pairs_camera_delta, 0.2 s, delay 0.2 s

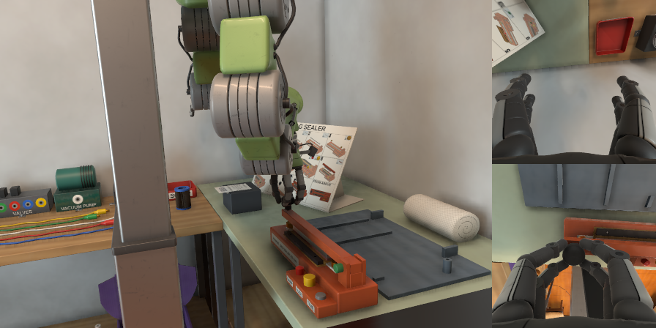R 112 94 1120, 5 97 22, 37 18 -91, 17, tips 18 -17 147, 18 16 147, -18 16 146, -18 -16 146. L -139 -211 1637, 3 89 46, -99 10 -13, 126, tips 18 74 147, 18 -74 147, -18 -74 147, -18 74 147. Base. Camera 472, -6 -97 -22

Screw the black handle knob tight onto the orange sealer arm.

R: position x=+0 y=+0 z=+0 rotation rx=+1.1 ry=+21.9 rz=+5.0 grip=-17 thumb thumb_x=+0 thumb_y=+10 thumb_z=-3 index index_x=+0 index_y=-11 index_z=-4 middle middle_x=+0 middle_y=-8 middle_z=-3 ring ring_x=+0 ring_y=+10 ring_z=-3 | L: position x=+0 y=+0 z=+0 | base forward=+0 left=+0 turn_left=+0.0
